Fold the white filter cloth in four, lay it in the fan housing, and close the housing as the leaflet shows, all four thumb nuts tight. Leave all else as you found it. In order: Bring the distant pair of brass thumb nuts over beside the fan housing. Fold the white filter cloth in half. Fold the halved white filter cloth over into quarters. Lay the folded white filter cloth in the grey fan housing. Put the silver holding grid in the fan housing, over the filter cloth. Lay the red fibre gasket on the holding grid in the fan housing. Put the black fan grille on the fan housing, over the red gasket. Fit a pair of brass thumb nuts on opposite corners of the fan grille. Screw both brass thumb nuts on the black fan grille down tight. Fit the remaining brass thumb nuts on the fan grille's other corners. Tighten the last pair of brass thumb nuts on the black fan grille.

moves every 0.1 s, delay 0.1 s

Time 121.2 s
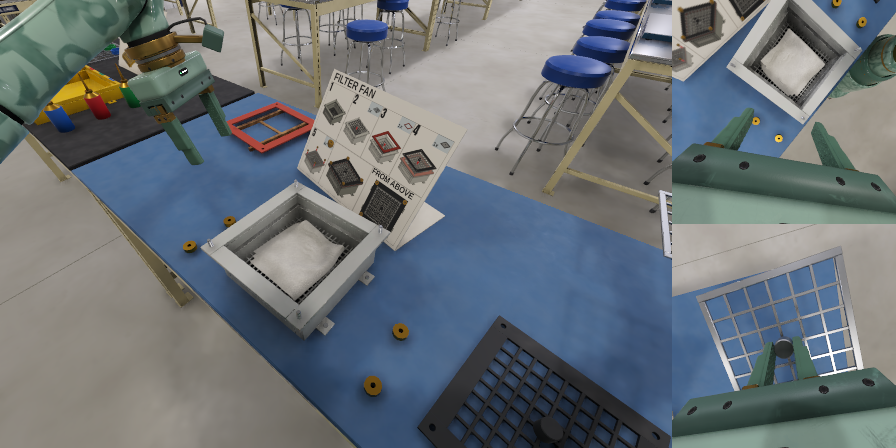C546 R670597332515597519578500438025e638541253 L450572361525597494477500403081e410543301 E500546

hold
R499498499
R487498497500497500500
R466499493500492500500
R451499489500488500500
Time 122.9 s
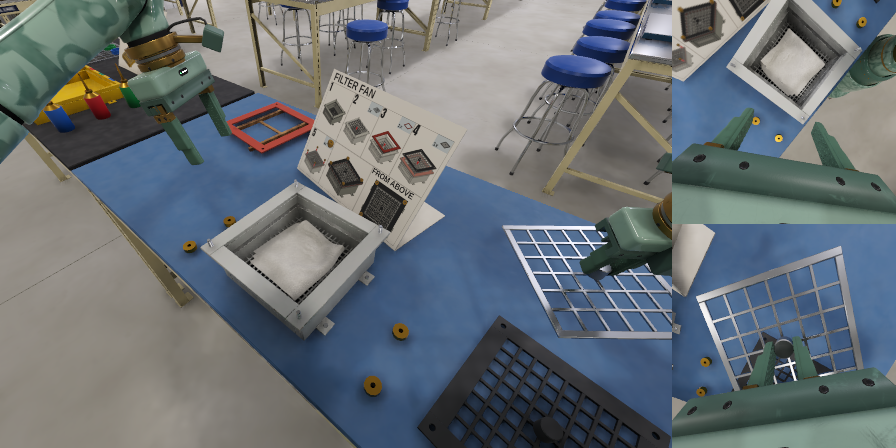C546 R595597316501597524600500497025e640542246 L450572361525597494477500403081e410543301 E500546

R445498493500486501500
R445499495499486501500
R445499499500486500500
R445499503500487500500
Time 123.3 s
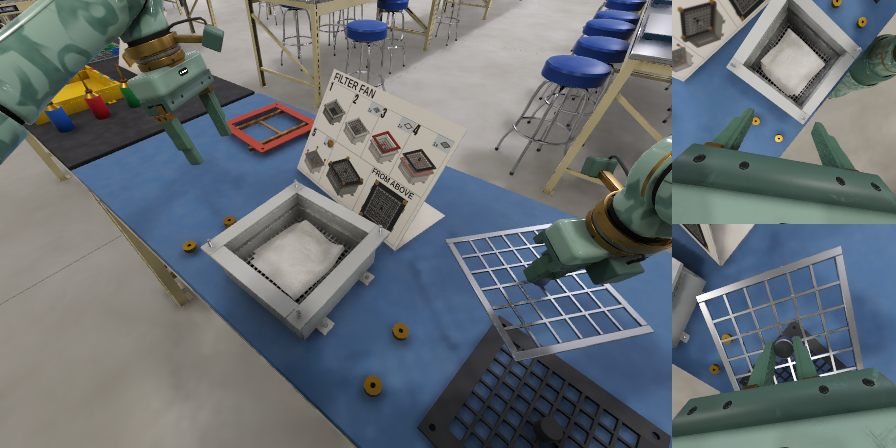C546 R572597314496597524599500517025e635537262 L450572361525597494477500403081e410543301 E500546

R445499507500487500500
R445499509500486501500
R445499511500486501500e463488545
R446499512500486501500e462491541
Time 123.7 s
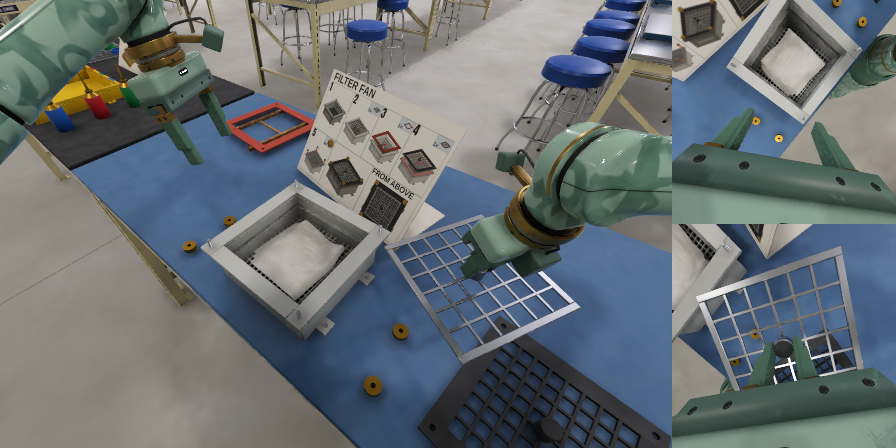C546 R549597317491597522593500536025e622533281 L450572361525597494477500403081e410543301 E500546

R446498514500487500500
R447499516500487500500
R448498520500486501500
R450499522500486501500
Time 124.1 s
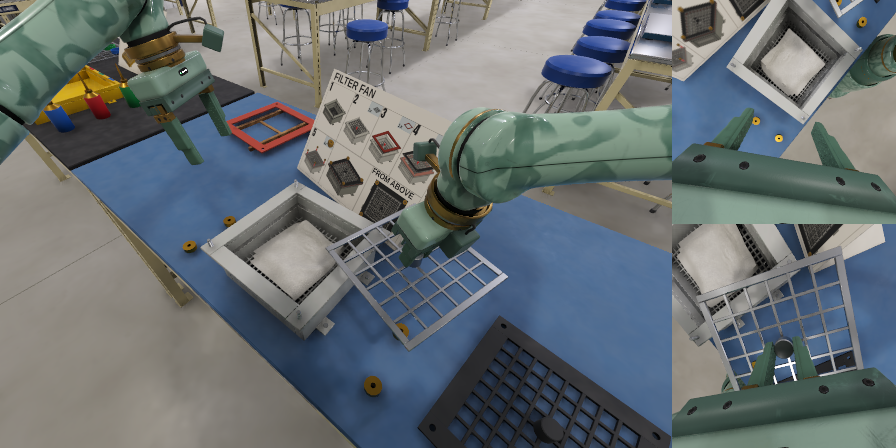C546 R527597324487597519584501554025e604532296 L450572361525597494477500403081e410543301 E500546

R451499524501487501500
R452498527501487501500
R452498529501486501500
R455499529501489500500
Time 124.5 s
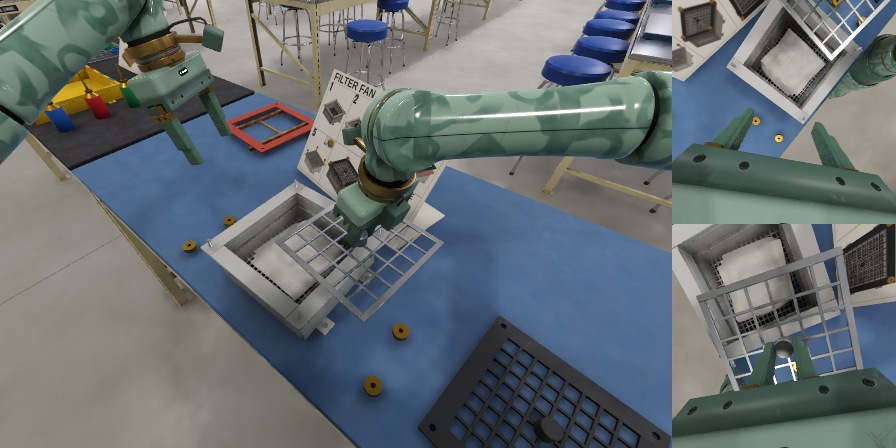C546 R507597335483597516572501569025e585535305 L450572361525597494477500403081e410543301 E500546

R458499528501493500500
R460503526501496501500
R459510526
R465518520
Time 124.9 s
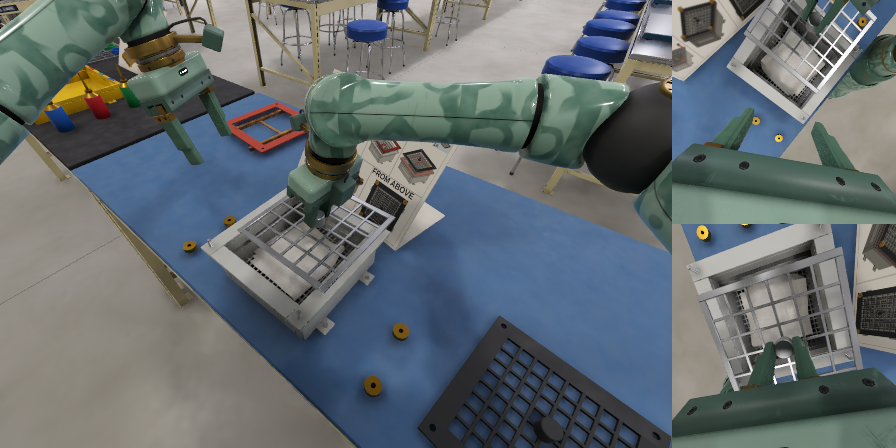C546 R489600346482597515567501575025e565540308 L450572361525597494477500403081e410543301 E500546

R476524511
R489521504
R497510501
R500501500500500500500
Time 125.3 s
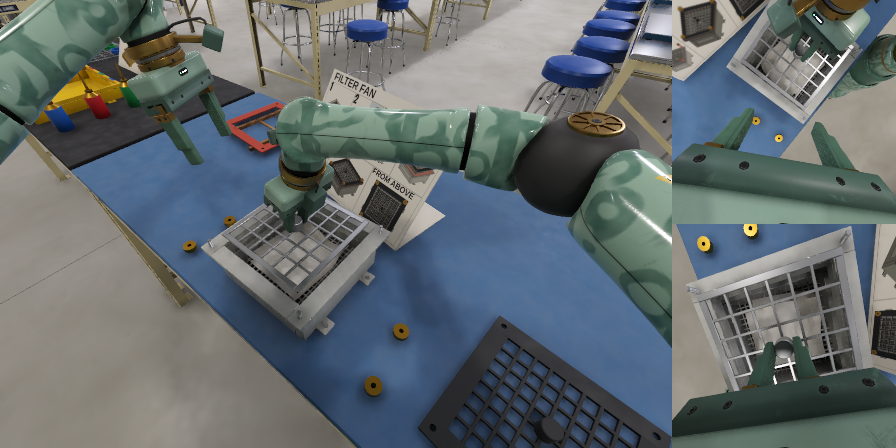C546 R482608349481597515567501574025e557545308 L450572361525597494477500403081e410543301 E500546

hold
R500499499
hold
R501500500
R501504499
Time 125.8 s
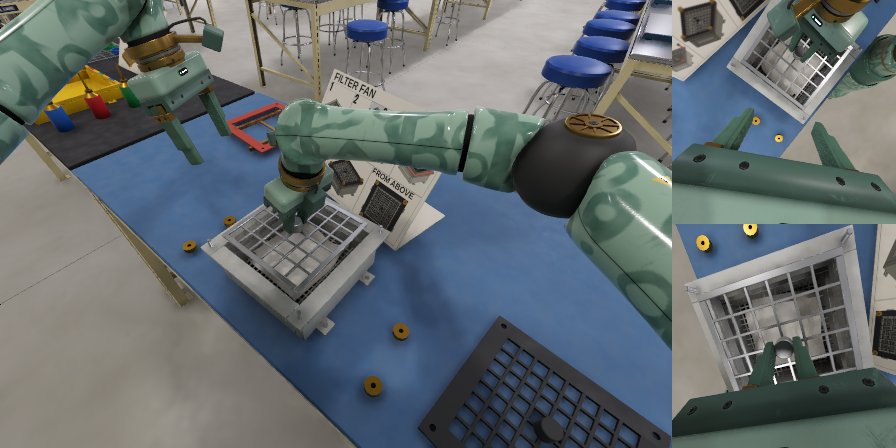C546 R482608349482597515567501574025e557545308 L450572361525597494477500403081e410543301 E500546

R500510499501500501500
R500513499
R500512498
R500506498
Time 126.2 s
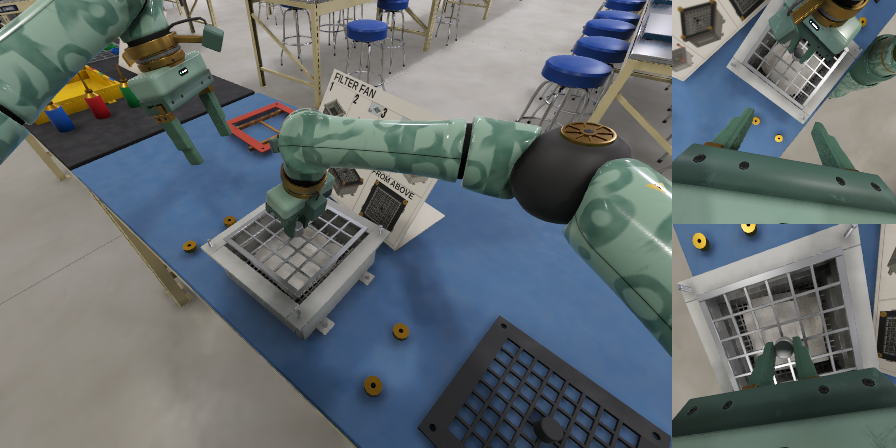C546 R483612349481597516567501574025e558549308 L450572361525597494477500403081e410543301 E500546

hold
R501499499
hold
hold
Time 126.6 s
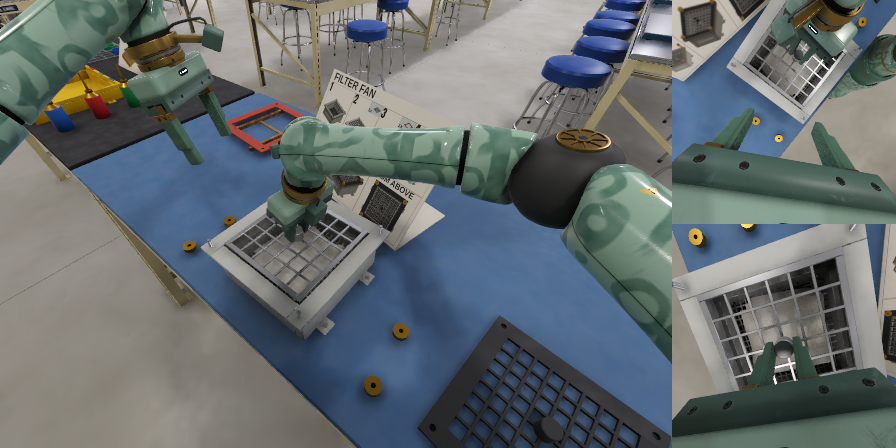C546 R483613348481597516567501574025e558549308 L450572361525597494477500403081e410543301 E500546

hold
R499503500501500501500
R499507500501500502500
R499510499
R500510499
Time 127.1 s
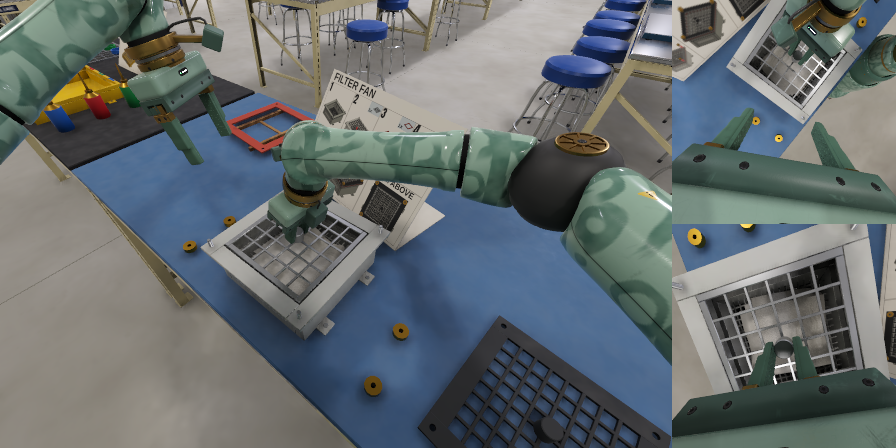C546 R482616348479596517567502574025e558551308 L450572361525597494477500403081e410543301 E500546

R500510499
R500510499
R500510499
R500509500
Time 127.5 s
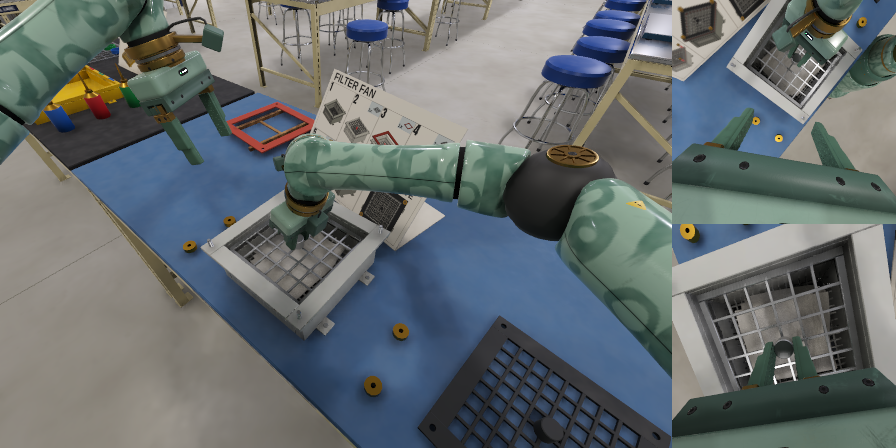C546 R482621348479596516567502575025e558554308 L450572361525597494477500403081e410543301 E500546

R500505500
hold
R501502499
hold
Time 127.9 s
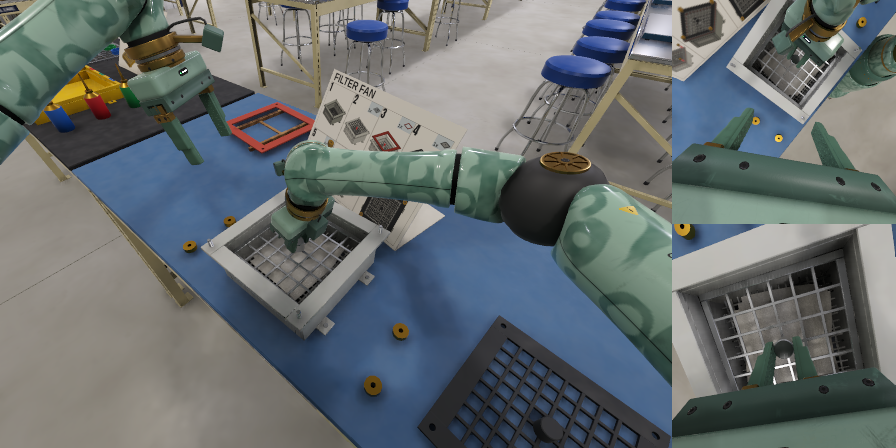C546 R482622349479596517567501575025e557555308 L450572361525597494477500403081e410543301 E500546

R501503499500500500526
hold
hold
R500499500
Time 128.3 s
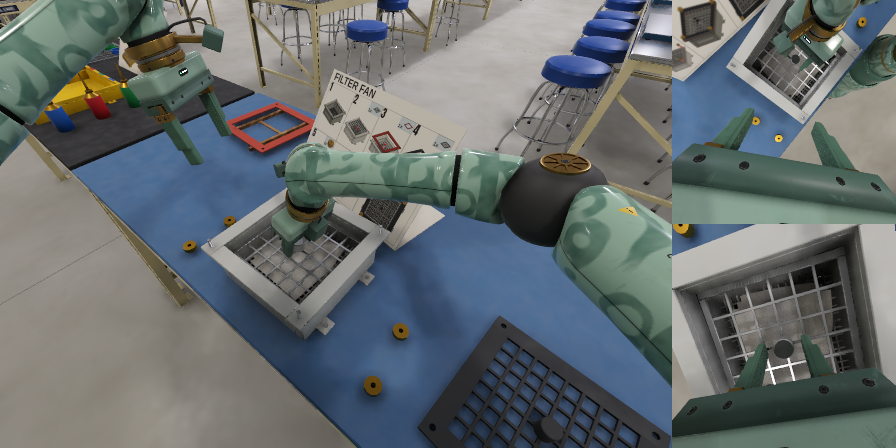C546 R482623348479596517566501575051e558555308 L450572361525597494477500403081e410543301 E500546

R500496499
R500483499
R500468500
R500460499e503474502
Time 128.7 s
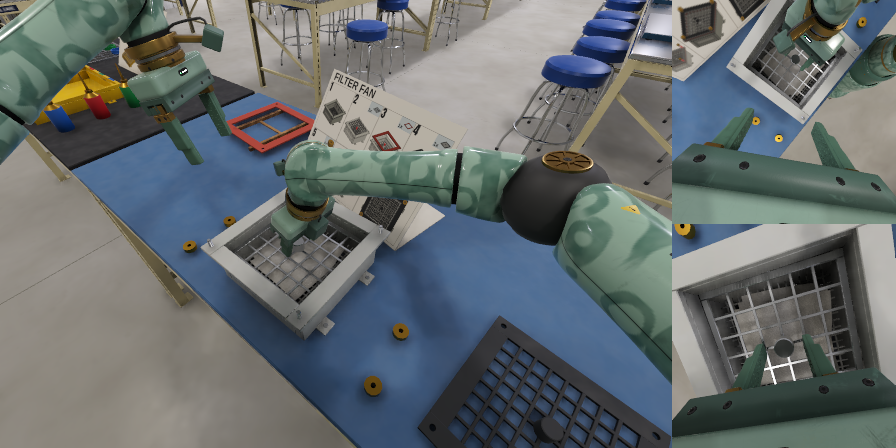C546 R482618348479596517567501575051e558551308 L450572361525597494477500403081e410543301 E500546

R500460499e503473501
R500460499
R500463499
R500476500
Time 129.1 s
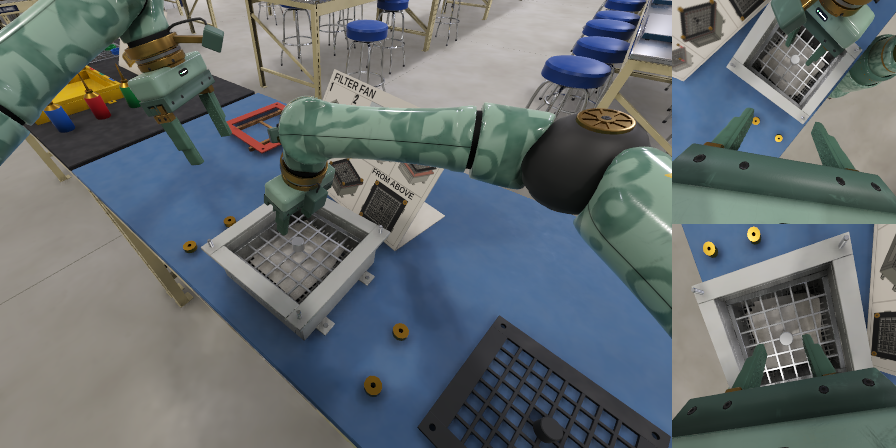C546 R482602348479596517566501575051e559541308 L450572361525597494477500403081e410543301 E500546

R500491499
R500499499
hold
hold
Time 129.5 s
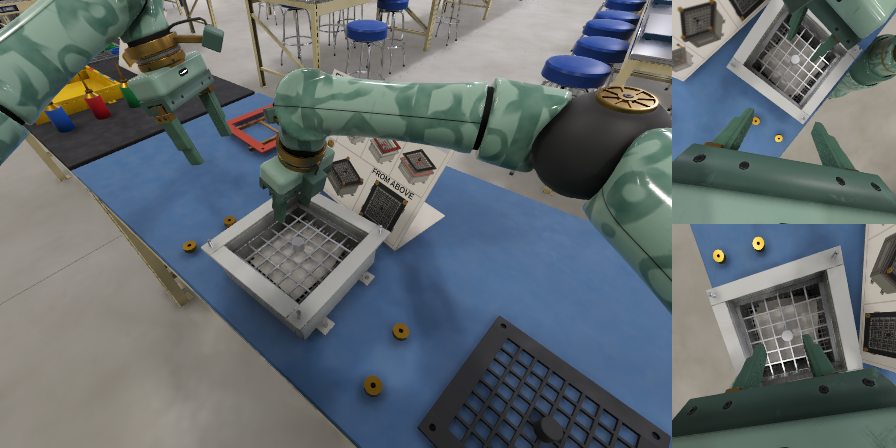C546 R482598348479596517566501575051e559540308 L450572361525597494477500403081e410543301 E500546

hold
B500501499
B500505495
B500510490
B501515484
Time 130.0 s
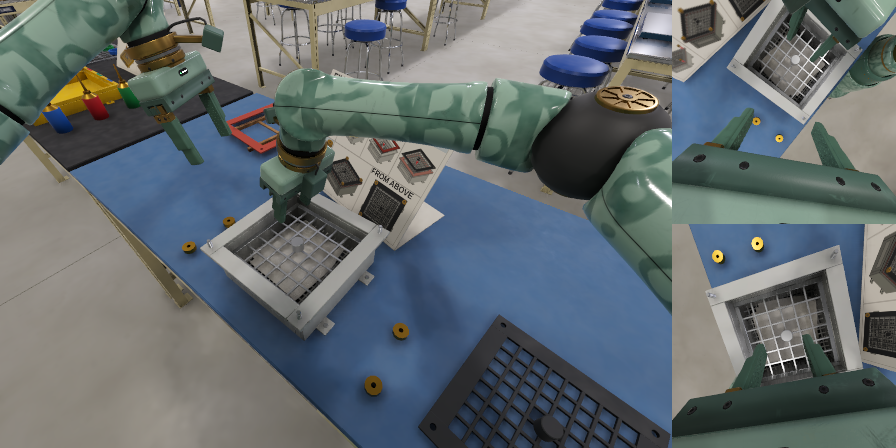C546 R482598348479596517566501575051e559540308 L450572361525597494477500403081e410543301 E500546

B501520479
B501525473
B501530468
B502534463
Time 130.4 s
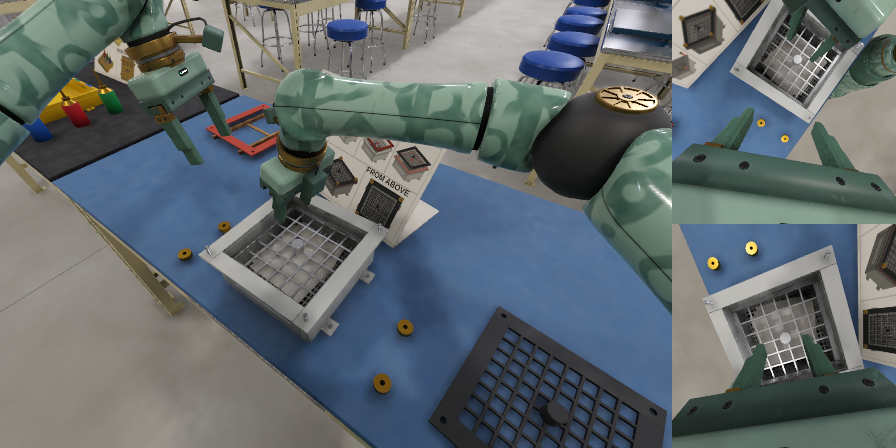C546 R482598348479596517566501575051e559540308 L450572361525597494477500403081e410543301 E500546

B503539459
B503543454
B503547450
B504550447
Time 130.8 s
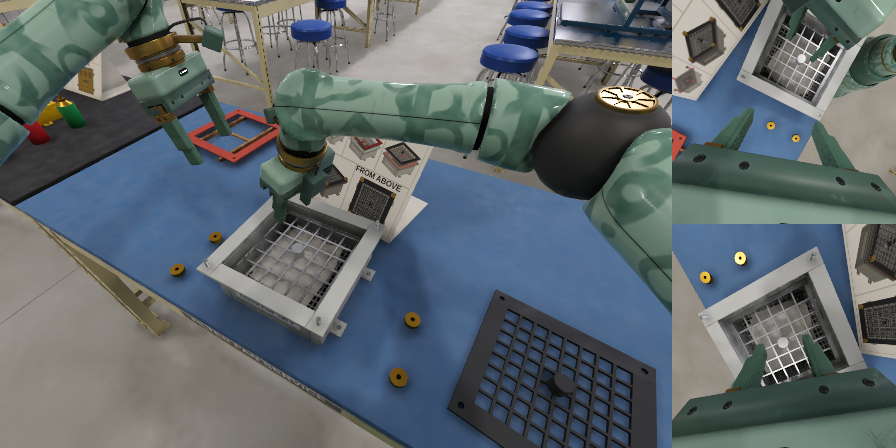C546 R482598348479596517566501575051e559540308 L450572361525597494477500403081e410543301 E500546

B504554443
B504556440
B505558438
B505560436
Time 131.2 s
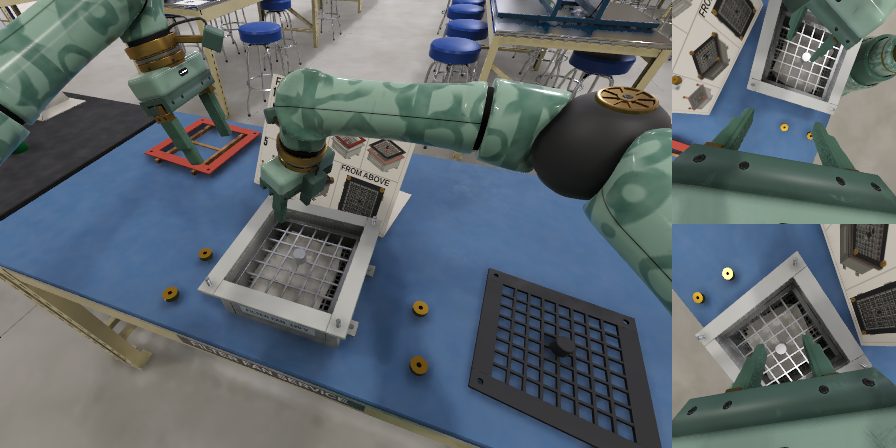C546 R482598348479596517566501575051e559540309 L450572361525597494477500403081e410543301 E500546

B505562434
B505563434
B506564433
B506563432
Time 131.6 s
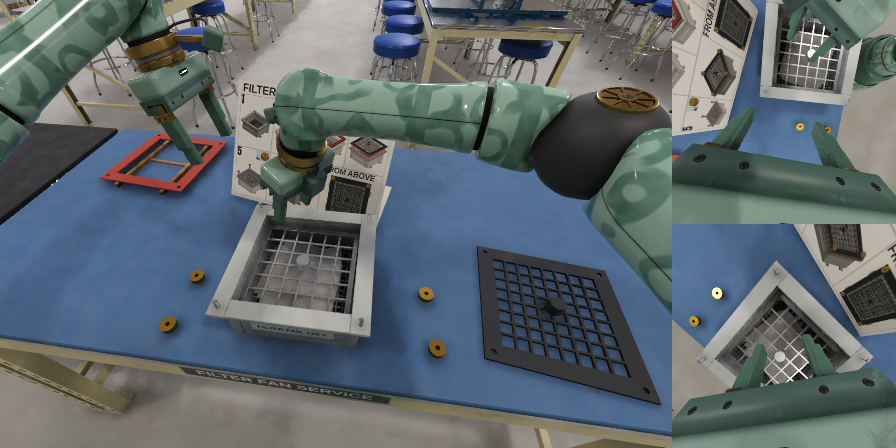C546 R482598348479596517566501575051e560540309 L450572361525597494477500403081e410543301 E500546

B506563432
B505563433
B505562434
B505560436
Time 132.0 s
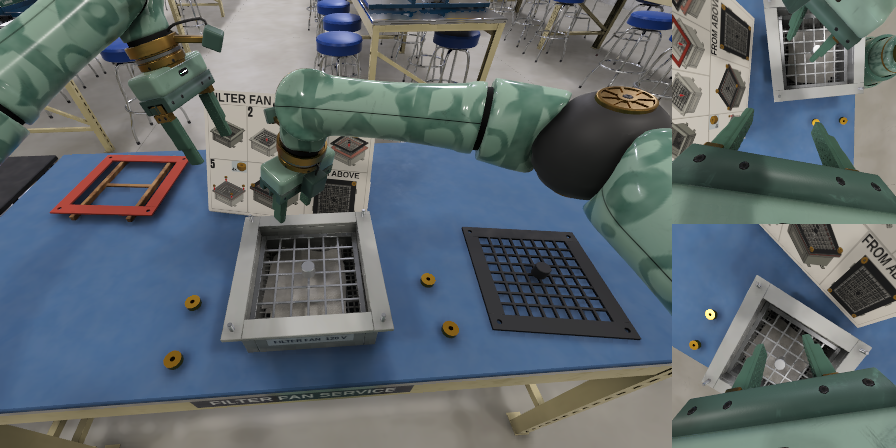C546 R482598348479596517567501575051e560540309 L450572361525597494477500403081e410543301 E500546

B505558438
B505556440
B504554443
B503551446
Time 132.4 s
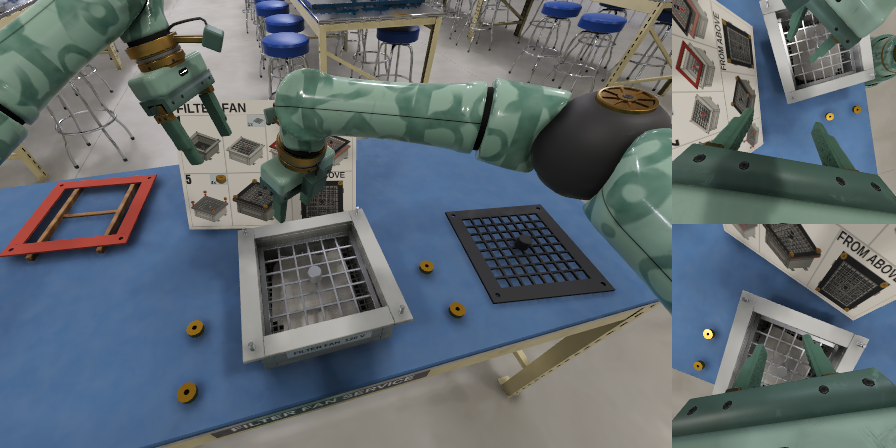C546 R482598348479596517567501575051e559540308 L450572361525597494477500403081e410543301 E500546

B503547450
B503543454
B503539459
B502535463
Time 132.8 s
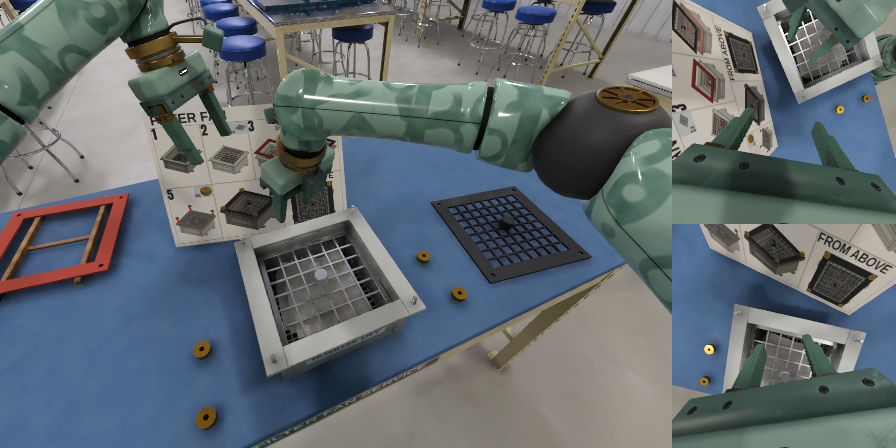C546 R482598348479596517567501575051e559540308 L450572361525597494477500403081e410543301 E500546

B502530468
B501525473
B501521478
B501515483
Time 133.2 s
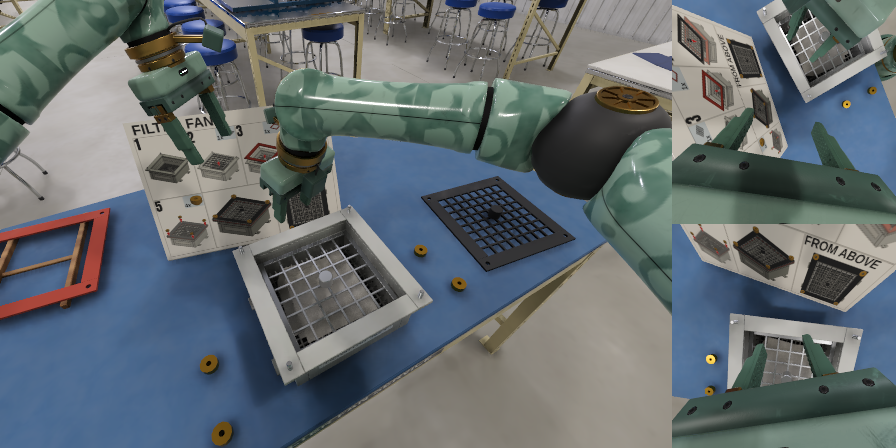C546 R482598348479596517567501575051e559540308 L450572361525597494477500403081e410543301 E500546

B500510489
B500505495
hold
hold
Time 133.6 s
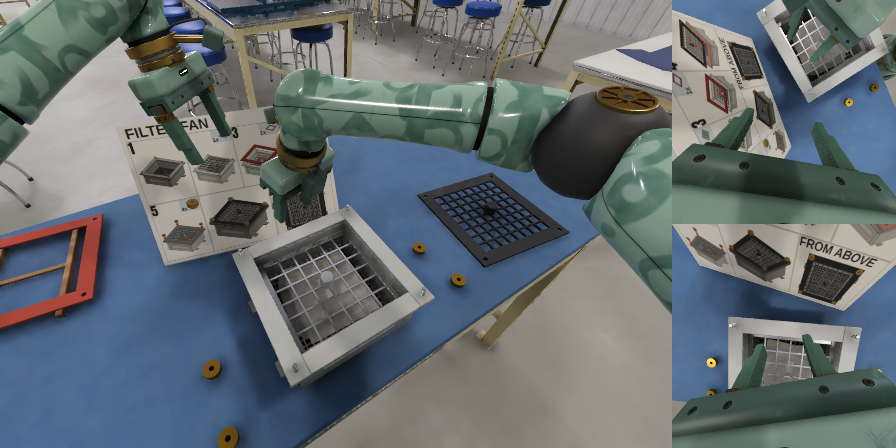C546 R482598348479596517567501575051e559540309 L450572361525597494477500403081e410543301 E500546

hold
R508494499500493499505 L480506491500496502495
R515489498500486498510 L460512482499493503490
R518487498499483498500 L450515477499491504500
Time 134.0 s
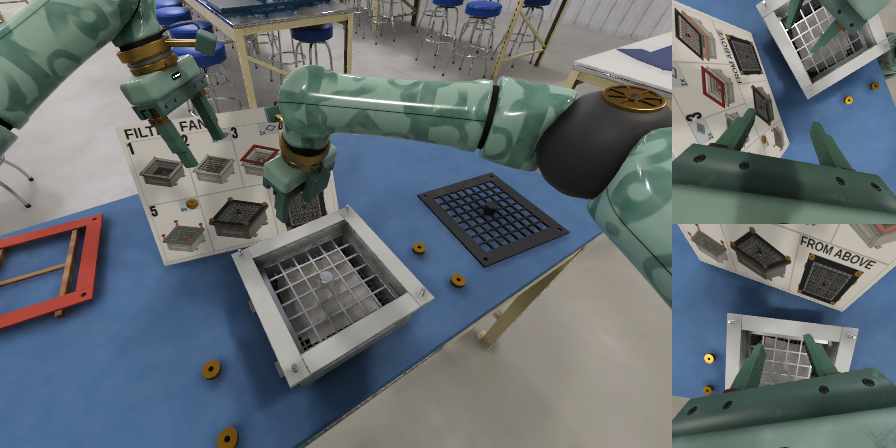C546 R485595348479597515559500581061e562539308 L442575357523597495482499402071e403545297 E500546

R518488498499483498506 L450515477498491504494
R519488498499483498500 L451515478498491504500
R519488498499483499505 L452516479498491504494
R519488499500483499500 L451515478499491504500
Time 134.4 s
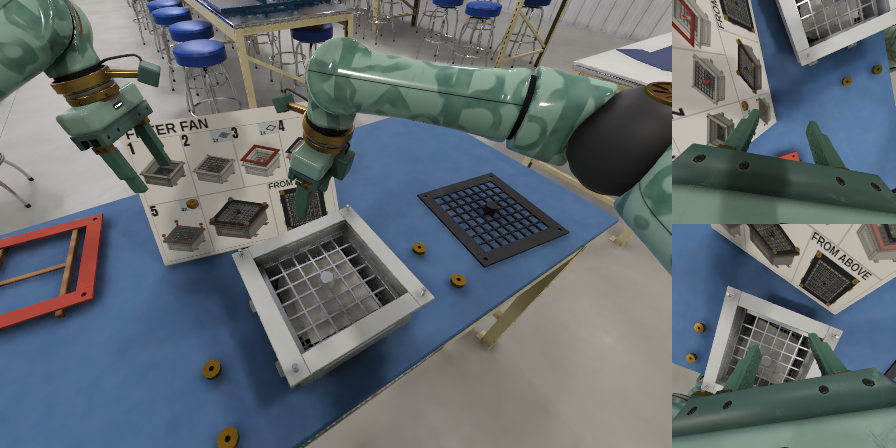C546 R493590348478597508537500593072e569539308 L421582348518598496495496400059e388548285 E500546

R519488499500483499506 L452515478499491504494
R519487498499483499500 L452515478499492504500
R519488498499483499500 L452515479499492504494
R518488498500483499500 L452515479500491504500
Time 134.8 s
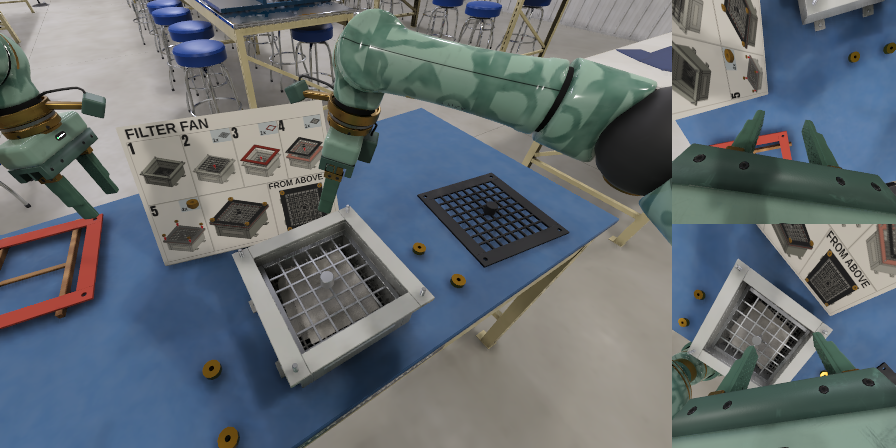C546 R501585347478597502512500599078e575538308 L401588339513599497508496400047e377550272 E500546

R518488499500484500504 L452515479500491504500
R519487499499484500500 L452514479500491504500
R520488499499483500500 L452514479500491503500
R519488498500483501500 L452515479500491503500
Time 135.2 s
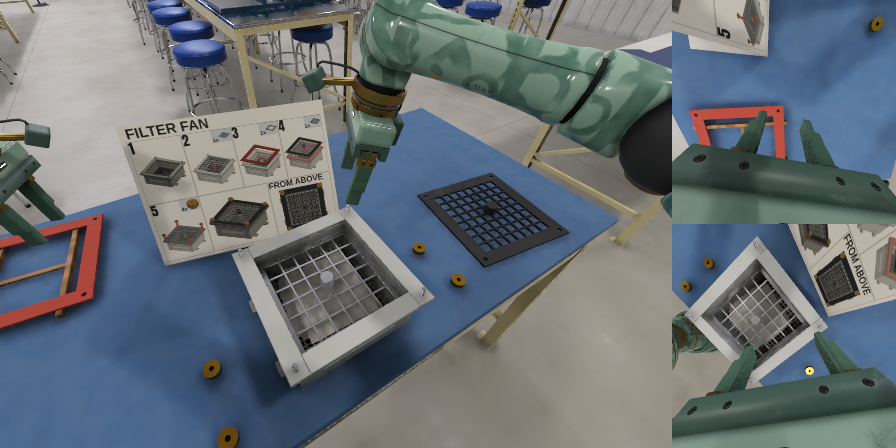C546 R509580347477597496487501599082e579538307 L380595330509600498522497402047e371551259 E500546

R518488498500483501500 L452515478500491504500
R518487498500483501500 L452514478500491504500
R519487499499484501500 L452514479500491504500
R519488499499484501500 L452515479501491504500
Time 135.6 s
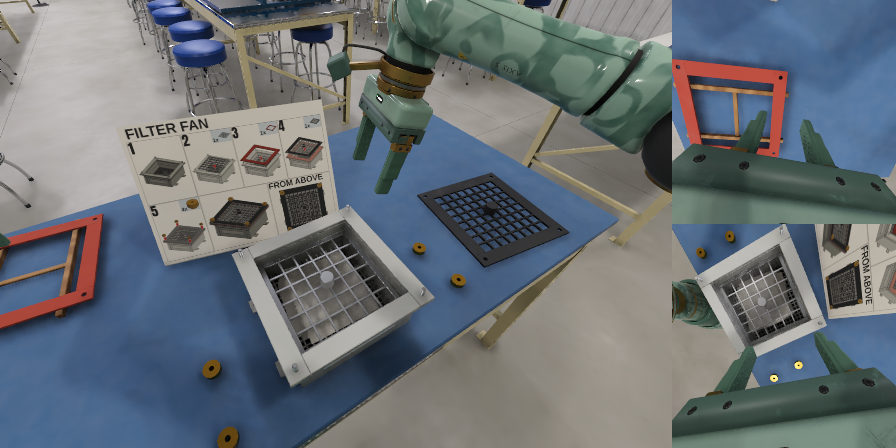C546 R517575347477597491463500593082e584537306 L360601321504600499535498406047e367550250 E500546

R518489499500484501500 L455514480501491504500
R511492499500490501500 L471508487
L489502495500498501500
hold
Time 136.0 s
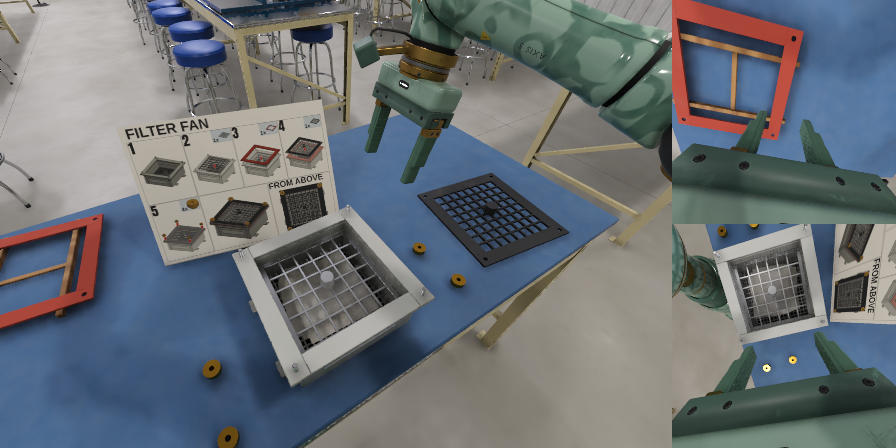C546 R522572347477596487450500586082e585536305 L347605315500600500542500409047e366549246 E500546

hold
hold
hold
R501500499 L501499500
R501500498
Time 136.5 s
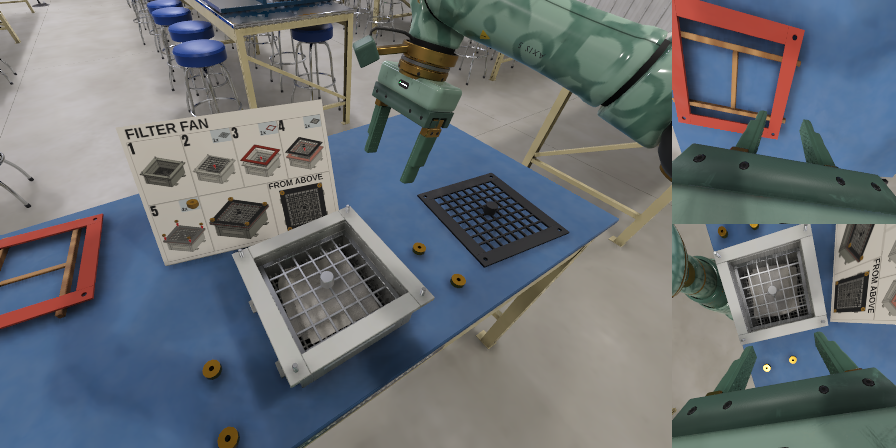C546 R522572347477597487450500587082e585536305 L347605315500600500542500409047e366549245 E500546

L501499500
hold
hold
L500518501
L500535501
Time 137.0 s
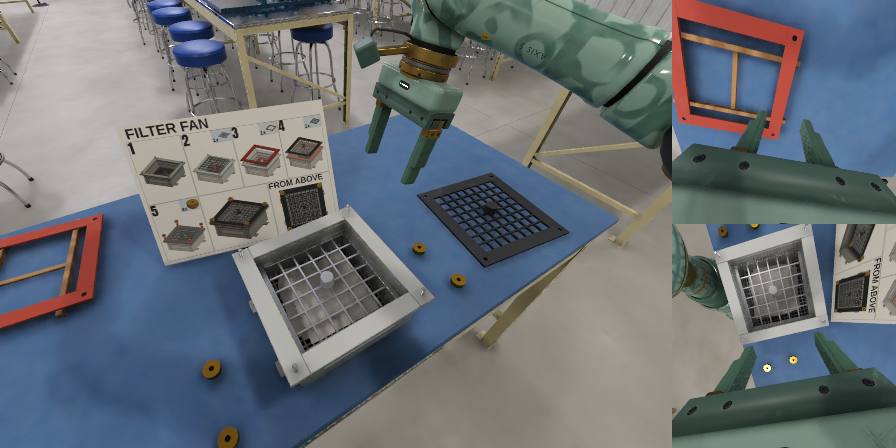C546 R522572346477597487450500587082e586536305 L347605316500600500542500409047e366550246 E500546

L500543501
L500542501
L501540501
L500537501
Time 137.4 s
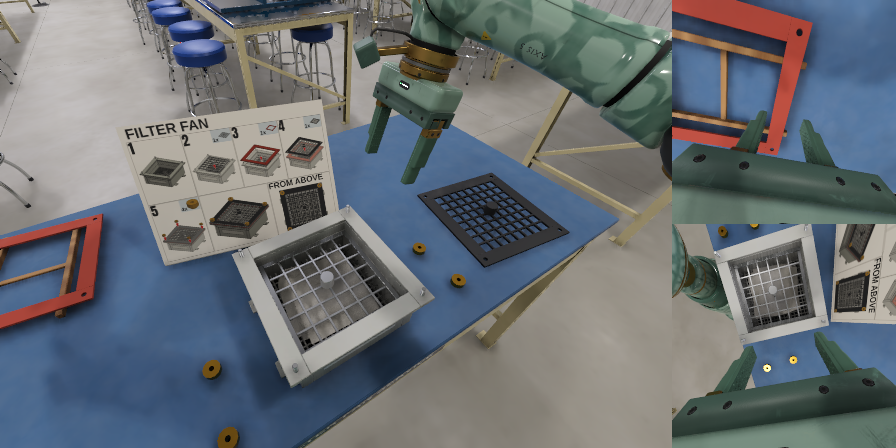C546 R522572346477597487450500587082e586536305 L347624316500600499542499409047e368555249 E500546

L500529500
L500521500
L500517499
L501515500
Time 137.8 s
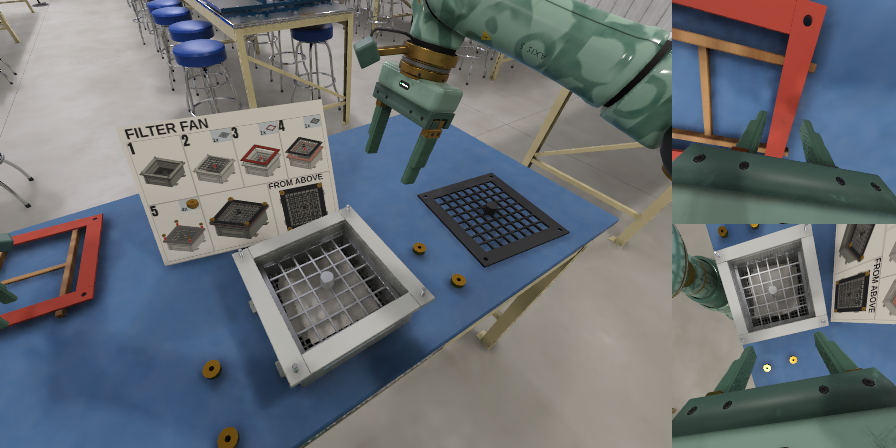C546 R522572346477597487450500587082e586536305 L347635316500600500542500409047e369560251 E500546

L500509500
L500503500
hold
L501499499500499500460
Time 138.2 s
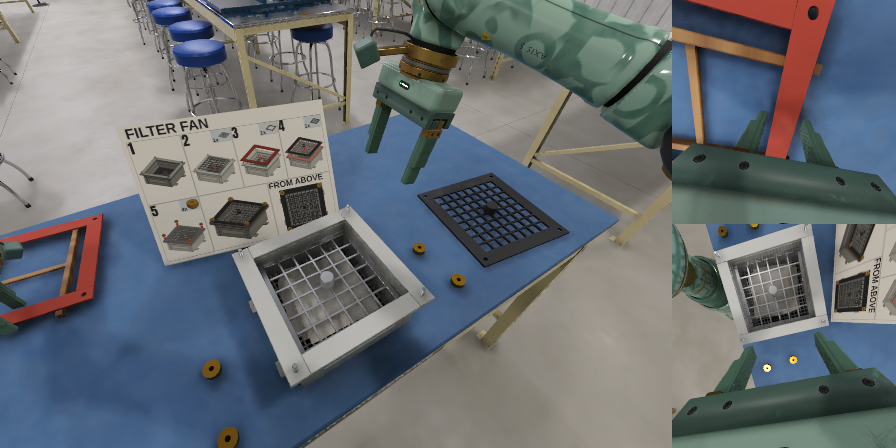C546 R522572346477597487450500587082e586536305 L347639316500600500542500409047e369561252 E500546

L500499499500499500460
L500499500500500500463
hold
hold
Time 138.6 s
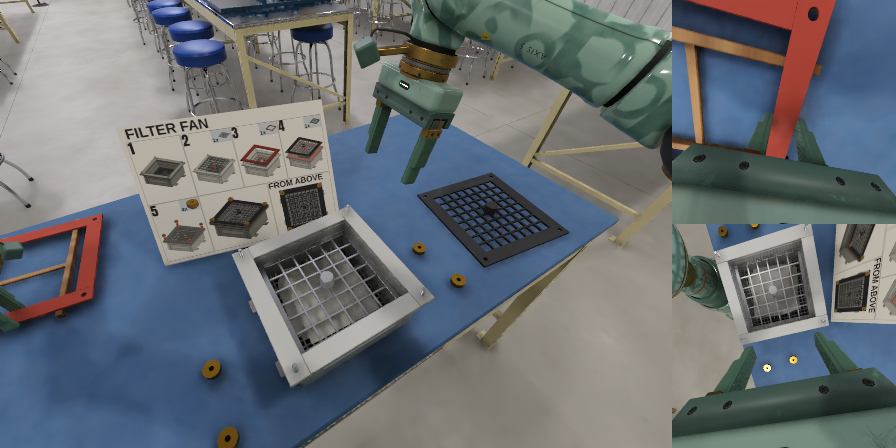C546 R522572346477597487450500587082e586536305 L347639316500600500543500410032e369561252 E500546

hold
L500481499
L500463499
L500453500
L500452500
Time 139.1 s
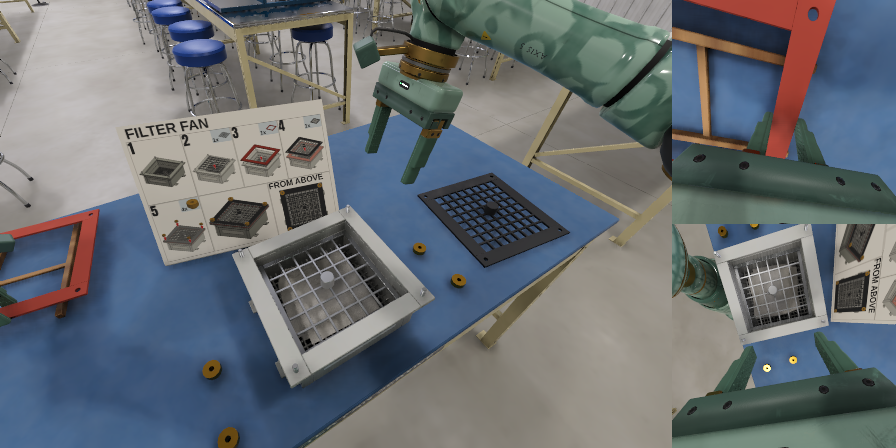C546 R522572346478597487450500587082e586536305 L347630316500600499543499410032e368556249 E500546

L500452500
L499453500
L500454500
L500457500
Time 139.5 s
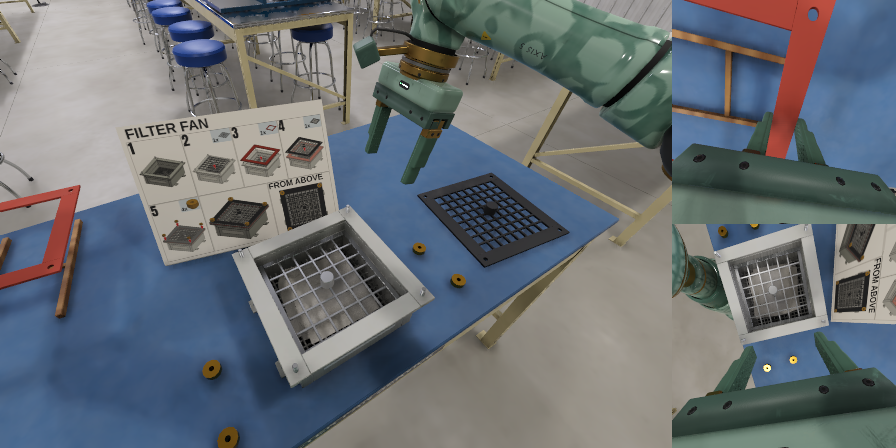C546 R522572346478597487450500587082e586536305 L347610316500600499543499410032e367551247 E500546

L500473500
L500490500
L500498500
hold
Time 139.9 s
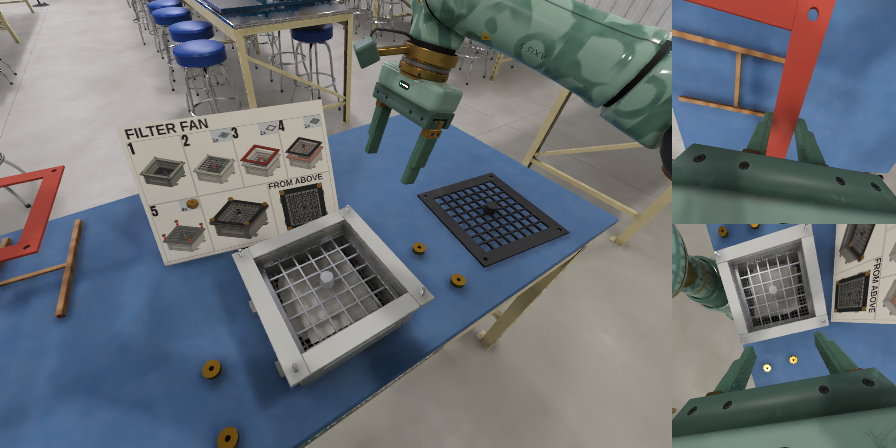C546 R522572346477597487450500587082e586536305 L347601316500600499543499410032e367549247 E500546

hold
L500499500 B501494502
B503486505
R502500500 B504483506
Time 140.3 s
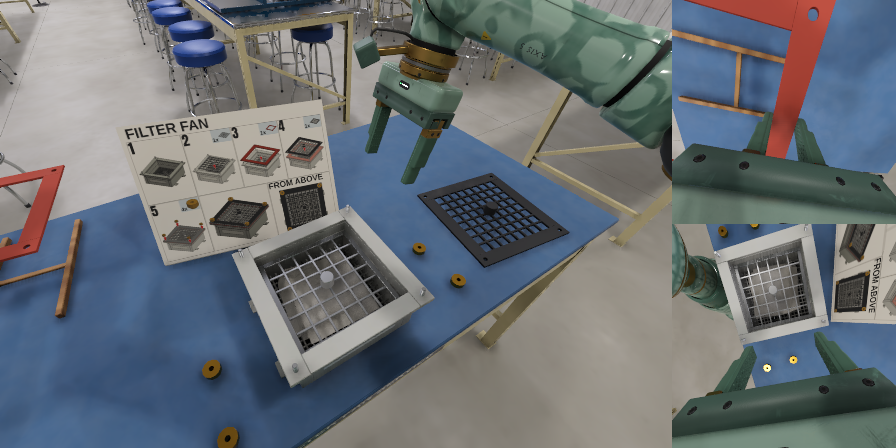C546 R522572346478597487450500587082e587536306 L347601316501600499543499410032e368550247 E500546

hold
hold
L496501499501500500500
hold
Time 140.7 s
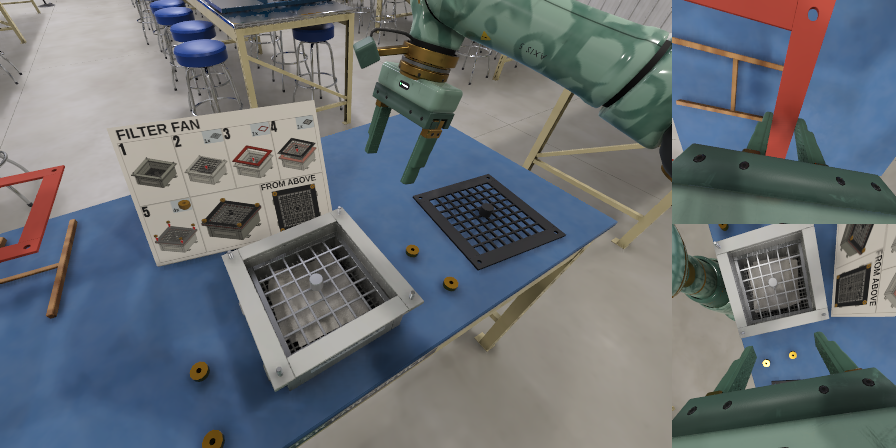C546 R522572346477597487450500587082e585536305 L347601316500600499543499410032e366549247 E500546

L502498500
L503498500501500501500
hold
hold
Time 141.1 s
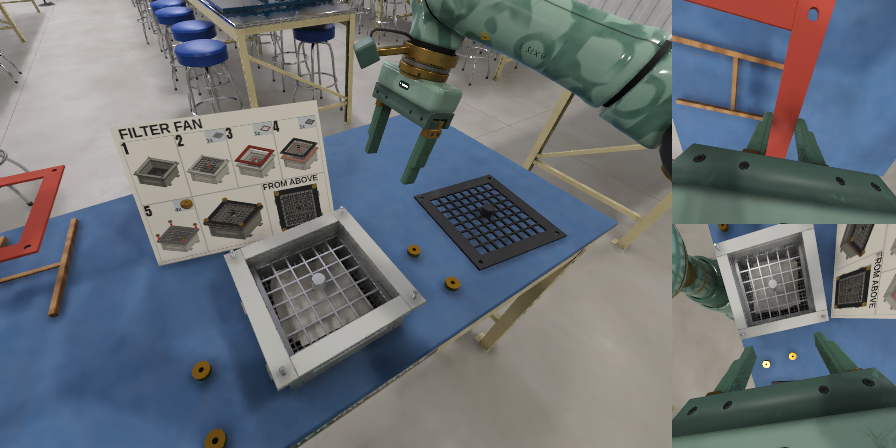C546 R522572346477597487450500587082e585536305 L347601316500600500543500410032e366549247 E500546

hold
hold
L518498486
L536499473501499500500
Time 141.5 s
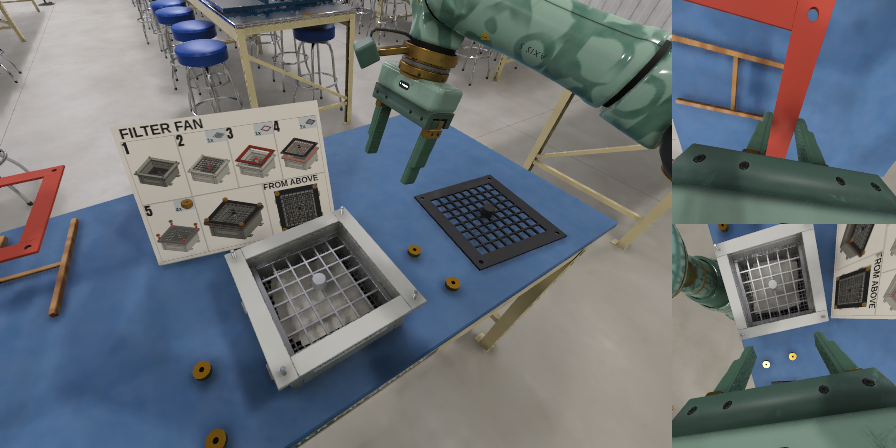C546 R522572346477597487450500587082e586536305 L348601316500600500543500410032e366548244 E500546

L545499465
L545498466
L545499467500499499500
L545499467
